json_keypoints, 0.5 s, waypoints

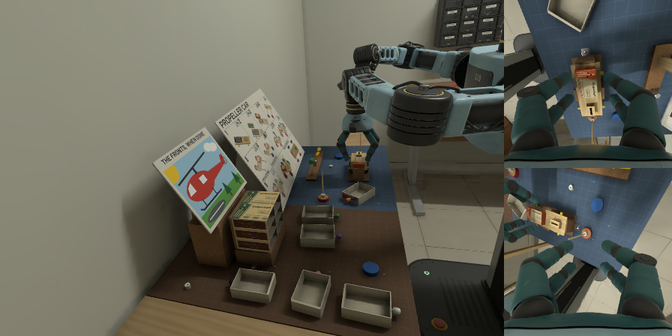R 405 -113 129, 5 40 -91, 29 -88 -37, 38, tips 19 -28 130, 19 26 131, -19 26 131, -19 -27 131. L 413 85 78, -3 -1 -100, 99 -13 -3, 42, tips 19 28 131, 19 -30 131, -19 -29 131, -19 41 132. Base. Camera 405 947 450, 35 -84 -41, -94 -32 -14
{"right": {"points": [399.0, -161.6, 238.9, 397.0, -87.9, 140.0, 413.8, -138.7, 118.6], "thumb": [18.5, -27.5, 130.4], "index": [18.6, 26.3, 130.5], "middle": [-18.6, 26.3, 130.7], "ring": [-18.6, -26.8, 130.6]}, "left": {"points": [416.8, 85.7, 198.3, 443.8, 80.9, 77.5, 382.6, 88.8, 79.2], "thumb": [18.8, 28.4, 131.0], "index": [18.6, -29.6, 130.8], "middle": [-18.6, -29.3, 131.0], "ring": [-18.6, 41.4, 131.8]}, "base": [0.0, 0.0, 0.000]}

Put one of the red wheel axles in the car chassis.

{"right": {"points": [412.6, -170.0, 213.6, 371.2, -104.0, 117.3, 426.2, -125.7, 98.7], "thumb": [18.5, -28.6, 131.4], "index": [18.6, 29.1, 131.6], "middle": [-18.6, 28.9, 130.7], "ring": [-18.6, -28.6, 131.6]}, "left": {"points": [409.1, 142.2, 216.9, 428.3, 109.6, 98.8, 395.3, 162.1, 95.3], "thumb": [18.8, 28.2, 131.1], "index": [18.6, -29.4, 130.8], "middle": [-18.6, -28.9, 130.9], "ring": [-18.6, 29.9, 131.3]}, "base": [-0.3, 0.1, 0.000]}
